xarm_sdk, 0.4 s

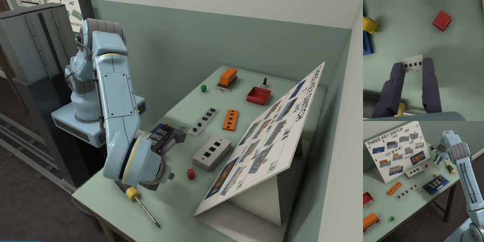R 616 -201 54, 0 57 -82, 100 1 0, 24. Camera 856 -500 513, -44 67 -61, 84 54 -2
arm.set_servo_cartesian([616.2, -201.3, 53.9, 179.9, -34.8, 90.4])
arm.set_gripper_position(289)

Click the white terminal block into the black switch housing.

arm.set_servo_cartesian([589.6, -195.8, 56.4, 179.6, -22.9, 120.7])
arm.set_gripper_position(177)
